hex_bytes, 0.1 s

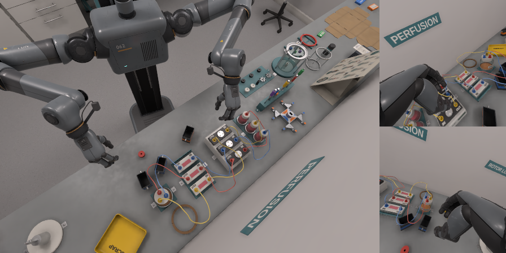R -255 676 179, 23 97 9, 39 0 -92, 33, tips 17 22 123, 26 71 125, 6 71 124, -13 41 67. L 170 680 364, -24 97 -10, -39 0 92, 32, tips 17 -23 124, 26 -72 124, 6 -71 124, -13 -41 66. Base. Camera 1780, 5 92 40, 100 -6 0

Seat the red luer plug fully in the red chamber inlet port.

800800800800800800A82800800800800800800800800800800800800800800800800800800AAC800800800800800800800800800800800800800800800
